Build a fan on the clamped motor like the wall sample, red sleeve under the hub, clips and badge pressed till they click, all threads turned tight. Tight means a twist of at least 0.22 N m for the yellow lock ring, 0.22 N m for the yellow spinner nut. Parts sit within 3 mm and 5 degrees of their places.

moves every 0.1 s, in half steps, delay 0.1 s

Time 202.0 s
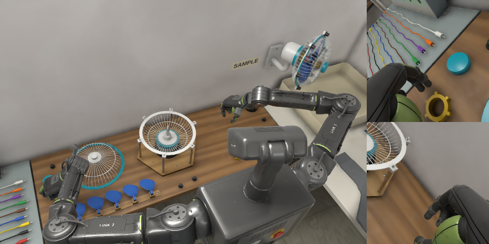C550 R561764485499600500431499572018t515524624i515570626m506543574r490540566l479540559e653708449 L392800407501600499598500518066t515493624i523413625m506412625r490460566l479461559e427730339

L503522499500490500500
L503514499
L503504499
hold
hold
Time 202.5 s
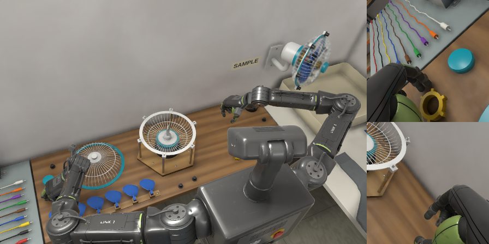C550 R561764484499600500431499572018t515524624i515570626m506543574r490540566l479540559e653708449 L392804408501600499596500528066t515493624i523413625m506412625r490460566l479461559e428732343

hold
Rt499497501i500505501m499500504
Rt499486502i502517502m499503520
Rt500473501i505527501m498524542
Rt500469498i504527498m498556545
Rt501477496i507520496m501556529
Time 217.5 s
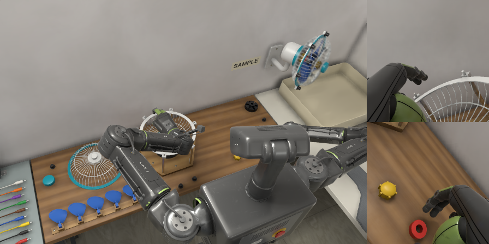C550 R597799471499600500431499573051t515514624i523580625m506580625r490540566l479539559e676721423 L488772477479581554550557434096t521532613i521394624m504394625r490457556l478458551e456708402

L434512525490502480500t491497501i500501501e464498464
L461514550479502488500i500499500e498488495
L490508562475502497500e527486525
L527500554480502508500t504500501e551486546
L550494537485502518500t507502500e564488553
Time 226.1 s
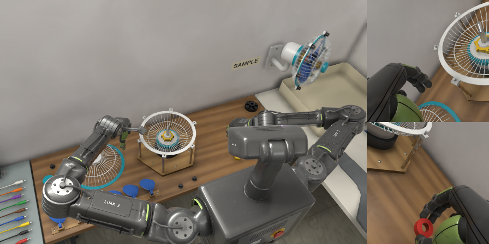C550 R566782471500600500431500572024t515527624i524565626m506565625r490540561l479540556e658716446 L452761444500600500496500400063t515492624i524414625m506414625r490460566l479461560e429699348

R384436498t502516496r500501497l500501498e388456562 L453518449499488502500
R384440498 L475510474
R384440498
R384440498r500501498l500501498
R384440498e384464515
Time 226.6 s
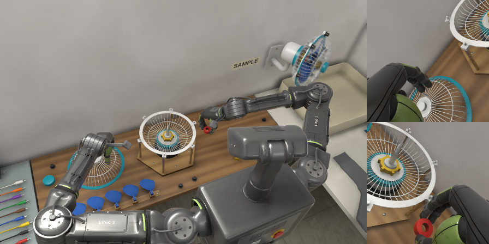C550 R535766470500600500431500572024t515526624i524565626m506565625r490541558l479541553e627705461 L440766432500600500505500400063t515492624i524414625m506414625r490460566l479461560e427707334

R384442496e383464505
R386448497r499501499e386474497
R401468498e403486492
R420490499
R451516499
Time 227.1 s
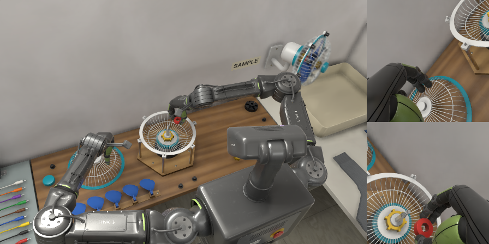C550 R506753470500600499431501572024t516526624i524565626m506565625r490542556l478542551e597698462 L440766432500600499505499400063t515492624i524414625m506414625r490460566l479461560e427707334

R477532498 L504496499
R496524501
hold
hold
hold
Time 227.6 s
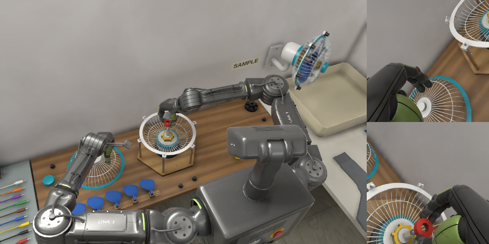C550 R496757470500600500431500572024t516526624i524565626m506565625r490542556l478542551e590701461 L440765432500600499505499400063t515492624i524414625m506414625r490460566l479461560e427707334

hold
R503498499
R504498499 L504498499
R507498498 L506498500
hold
hold
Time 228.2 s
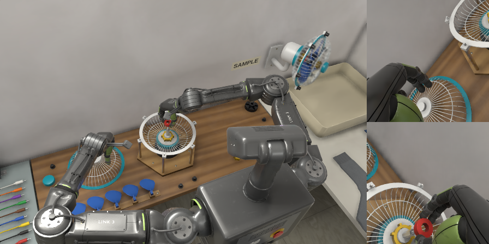C550 R496757470500600500431500572024t516526624i524565626m506565625r490542556l478542551e590701461 L441766432500600499505499400063t515492624i524414625m506414625r490460566l479461560e427707334

hold
R501500498
R501506498
R503518499
R503526499
R503530499
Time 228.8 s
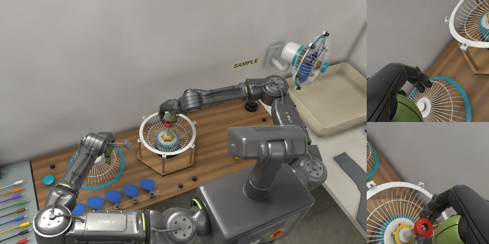C550 R496759470500600500431500572024t516526624i524565626m506565625r490542556l478542551e590702462 L441766432500600499505499400063t515492624i524414625m506414625r490460566l479461560e427707334

R503526499
R503514497
hold
Ri498491497r500501499
hold
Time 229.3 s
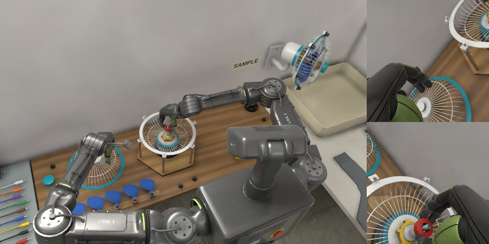C550 R496765470500600500431500572024t516526624i524565626m506565625r490542556l478542551e589705462 L441766433500600499505499400063t515492624i524414625m506414625r490460566l479461560e427707334

R502498501
R502500501
R502502501
R502504501
R503506499
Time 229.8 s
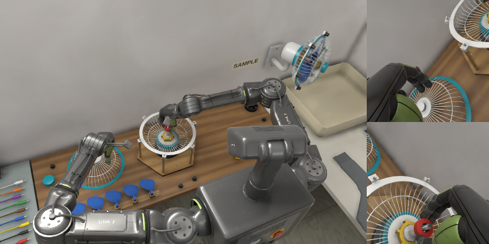C550 R496765470500600500431500572024t515526624i523565625m506565625r490543556l478542551e589705462 L441766433500600499505499400063t515492624i524414625m506414625r490460566l479461560e427707334

R503508499
R503508499
R503508499
R503510499e498500499
R503510497
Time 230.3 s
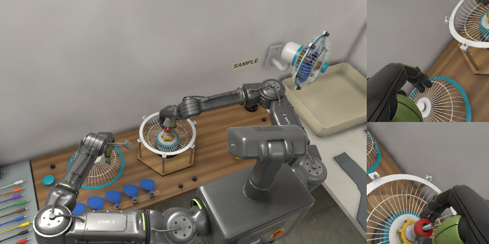C550 R496768470500600500431500572024t515526624i523565625m506565625r490543556l478542551e589707462 L441766433500600499505499400063t515492624i524414625m506414625r490460566l479461560e427707334

R503508497
R503508499
R503508499
R503508499
R503508499
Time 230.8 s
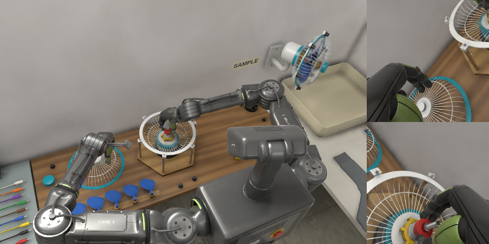C550 R496771470500600500431500572024t515526624i523565625m506565625r490543556l478542551e589708462 L441766433500600499505499400063t515492624i524414625m506414625r490460566l479461560e427707334

R503508499
R503508499
R503508499
R503508499
R503508499
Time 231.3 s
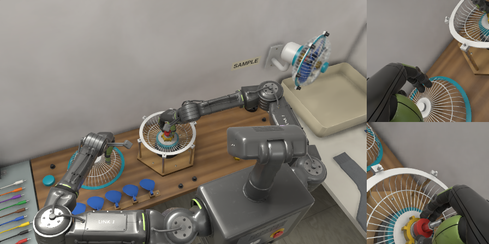C550 R496774470500600500431500572024t515526624i523565625m506565625r490543556l478542551e588709462 L441766433500600499505499400063t515492624i524414625m506414625r490460566l479461560e427707334

R503508499
hold
hold
hold
Lm500501500
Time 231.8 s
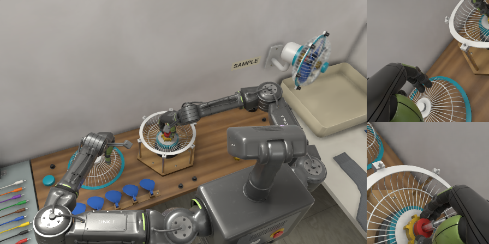C550 R496775470500600500431500572024t515526624i523565625m506565625r490543556l478542551e588710463 L441766433500600499505499400063t515492624i524414625m506414625r490460566l479461560e427707334

Lt500504501i498494501m499511498
Lt500512501i495487501m499533480
Lt500517499i494483499m499539461
Lt500515498i493487498m500528455
Lt500509498i498493498
Li498497499m501503487
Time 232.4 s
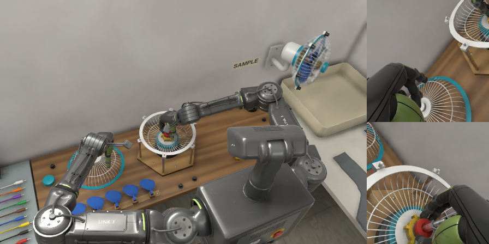C550 R496775470500600500431500572024t515526624i523565625m506565625r490543556l478542551e588710463 L441766433500600499505499400067t515508624i518397625m505454589r490460566l479461560e427707334

Lm501501495
hold
Rt501509498i500496499m500496499 L513502494500506500500t500489501i499511501
R503496499t499500500i500499500m500499500 L527508484501520498500
Rt500498500i500502500m500502500 L546522474501536498500t500486501i500513501
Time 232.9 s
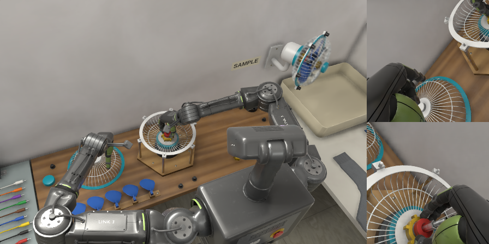C550 R496775470500600500431500572024t515526624i523565625m506565625r490543556l478542551e588710463 L441766432500600499505499400071t515512623i516394624m506457574r490460566l479461560e427707334

Rt500496500i499504500m500504500 L566536464501552498500t500488500i500513500
R503496499t500490500i500512500m500512500r500499502l500499502 L580544457499562497500t500488500i500513500
Rt500478500i500523500m500524500r500498506l500499504 L582546455499566497500t500488500i500512500
R504486499t500475500i500527500m500527500r500498506l500499503 L581548457499568497500t500488500i500512500
R506468502r500497504l501499505 L581550459499568497500t500490500i500512500
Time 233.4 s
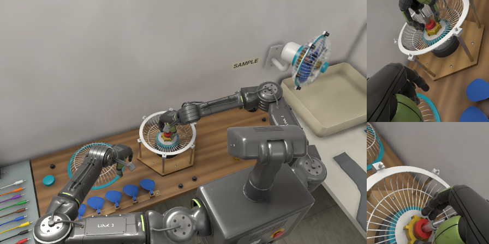C550 R496775470500600500431500572047t515515625i523577626m506578626r490541558l478541553e588710463 L458776423502600499457499410037t515490625i515419625m506457574r490460566l479461560e427712331

R517454511500502500500r500500504 L580552461499568497500t500491500i500512500e498504546
R542450526500508500500t500498500l501499504 L579556463499568497500t500491500i500511500
R566458545500512500500r500501503e560472505 L568552471499558497500t500491500i500505500
R588470562500516500500r500500502e577480505 L549548482498540499500t500494500i500502500
R600482570500518500500l500500501e584492503 L528534489498524499500t500496499i500506499l500500499
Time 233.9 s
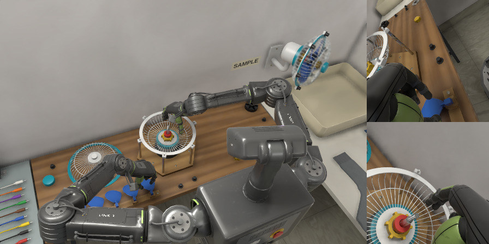C550 R504765476500600500435500576085t515497625i523597625m506597625r490540564l479539559e596704463 L479791413503600496413500450014t515475625i515435626m507457574r490460566l479461560e427714343

R604494572500520500500r500500501e585500499 L513516494t500496500i500502500l500500499
R604504570500524500500e578508496 Lt500495499i500505499
R605514568500526500500e575512493 Lt500498500i500499500l500500501
R603520567500526500500e567514490 Ll500500501
R603524567500528500500e562514488
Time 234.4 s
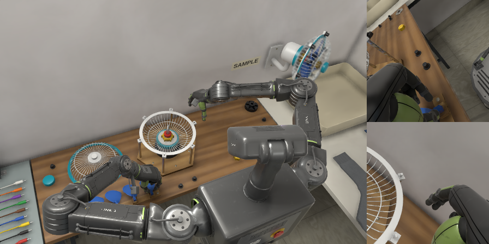C550 R528764493499600500449500586085t515497625i523597625m506597625r490540566l479539560e619705463 L482795412503600494409500460006t515469624i516439625m507457574r490460566l479461559e427716347

R602528565501528498500
R600530564501528498500
R602532565500528500500
R601534562500528500500
R601534562500528500500e532516488 L501498498
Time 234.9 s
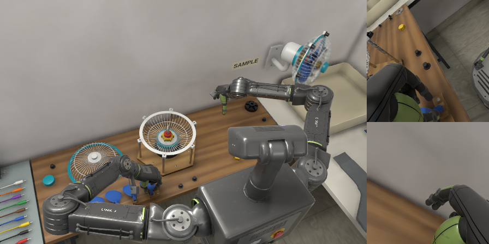C550 R558772513499600500475500597085t515497625i523597625m506597625r490540566l479539560e634710459 L482795412503600494409500459007t515469624i516438625m507457574r490460566l478461560e427716347

R601534562500528500500e525512490
R600534564503528499500e517516493
R599538561501528498500e513518494
R599540561500526500500
R596546558502522501500
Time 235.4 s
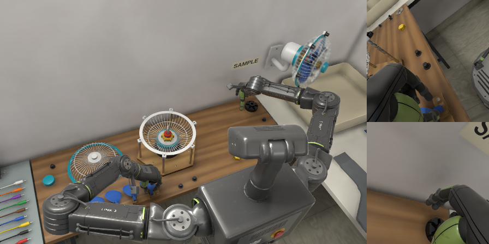C550 R585783531499600499501501600085t515497625i523597625m506597625r490540566l479539560e641715457 L482795412503600494409500459007t515469624i516438625m507457574r490460566l478461560e427716347

R581546546502518501500
R555540531503512499500
R528528517
R509512505
hold
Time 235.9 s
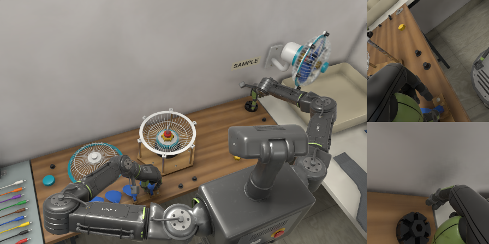C550 R603794542499600500515500599085t515497625i523597625m506597625r490540566l479539560e641721457 L482795412503600494409500459007t515469624i516438625m507457574r490460566l478461560e427716347

R499496497500500500500
hold
hold
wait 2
R497498497 L499498497
L497498497
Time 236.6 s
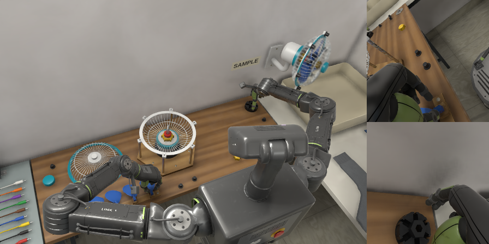C550 R603795542499600500515500599085t515497625i523597625m506597625r490540566l479539560e640721457 L482795412503600494409500459007t515469624i516438625m507457574r490460566l478461560e427716347

hold
hold
hold
R501508498500502500500
R501518498500504500500
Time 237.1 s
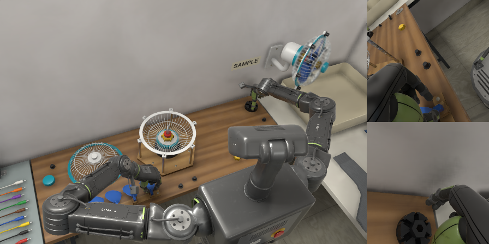C550 R603795542499600500515500599085t515497625i523597625m506597625r490540566l479539560e640721457 L482795412503600494409500459007t515469624i516438625m507457574r490460566l478461560e427716347

R500526500
R500528500e485510507
R501524498
R501512498
R501504498 L501498498
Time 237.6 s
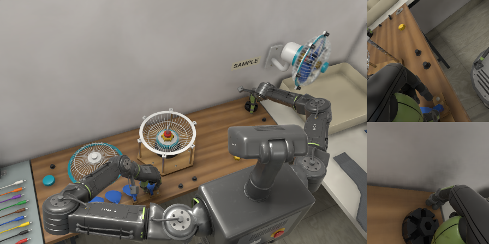C550 R603802542499600500517500599085t515497625i523597625m506597625r490540566l479539560e638724458 L482795412503600494409500459007t515469624i516438625m507457574r490460566l478461560e427716347

hold
hold
R499500497t500504500i501495500m500495500
hold
R501500498m500495500
Rt500503500i500496500m500495500
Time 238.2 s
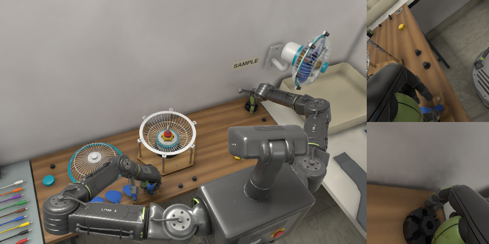C550 R603803542499600500517500599077t515500625i524592625m506593625r490540566l479539560e637725458 L482795412503600494409500459007t515469624i516438625m507457574r490460566l478461560e427716347

Rt500503500i500495500m500495500
Rt500503500m500495500
Rt500503500i500495500m500495500
Rt500503500i500495500m500495500
Rt500503500i500495500m500495500
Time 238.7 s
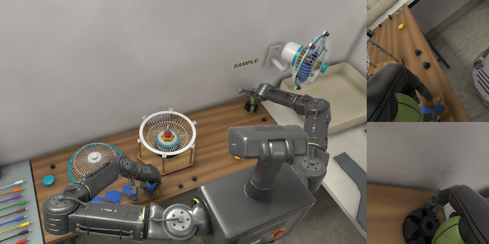C550 R603803543499600500517500599066t515504625i524586625m506586625r490540566l479539560e637725458 L482795412503600494409500459007t515469624i516438625m507457574r490460566l478461560e427716347

Rt500503500i500495500m500495500
Rt499500500i499500500m500499500
R499494496t500511500i499496500m500496499r500500499l500500499
R492480493t501522499i499492499m500492498r500500497l500500497
R482464485t502528497i499488499m500488497l501500497
R456452469500496500500r500500497
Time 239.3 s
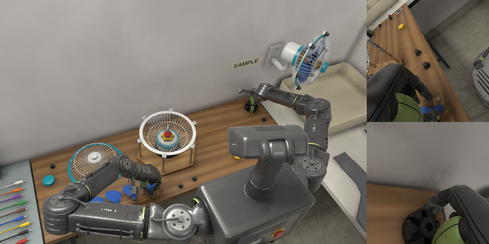C550 R602802542499600500517500599061t515506625i523583625m506583625r490540565l478539559e638724458 L482795412503600494409500459007t515469624i516438625m507457574r490460566l478461560e427716347

R430444451500492500500t501527496i499485498m499486497r500500497l501501498
R412442438500490500500l501500498e499470504
R405446434500490500500r500500497l500500498e485468507
R403448433500488500500r500500497l500500498e480470508
R405450434500488500500
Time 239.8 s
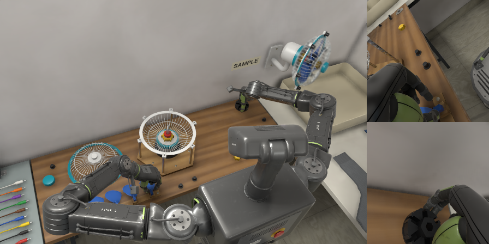C550 R584788529499600500511500599060t515507624i523582625m506581625r490540561l479540555e639717458 L482795412503600494409500459007t515469624i516438625m507457574r490460566l478461560e427716347

R405450434498488499500i500486499m500488498r500501497l500501498
R402446435498486499500
R402450435498486499500e452472515
R402450435500486500500m499487497r500501499l500501498e446472514
R403450433499486502500e440472512
